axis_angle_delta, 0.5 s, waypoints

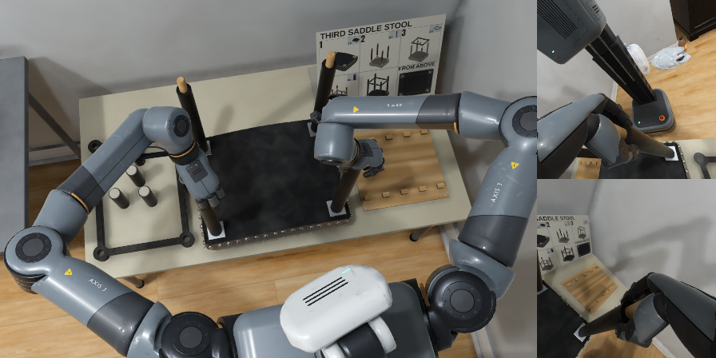R 443 -183 463, -2 9 -100, 12 -99 -10, 30, tips 15 24 123, 26 71 125, 6 71 124, -14 65 121. L 441 187 462, 9 3 -100, 90 43 10, 30, tips 17 -23 124, 25 -69 125, 6 -70 125, -14 -63 121. Base. Camera 55 98 1550, 34 -6 -94, -19 -98 0

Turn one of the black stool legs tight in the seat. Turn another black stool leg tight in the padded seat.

right position: 0.0 -0.2 0.2; rotation: -0.02 -0.01 -1.00 62.3; gripper: 1.5; thumb: 0.5 2.1 -0.6; index: -0.1 -1.6 -0.5; middle: 0.0 -0.7 -0.2; ring: 0.0 0.0 0.0
left position: 0.2 -0.1 0.0; rotation: 0.01 -0.02 -1.00 62.8; gripper: 1.6; thumb: 0.2 -2.3 -0.6; index: -0.1 1.6 -0.4; middle: 0.0 0.7 -0.2; ring: 0.0 0.0 0.0
base: 0.0 0.0 0.0
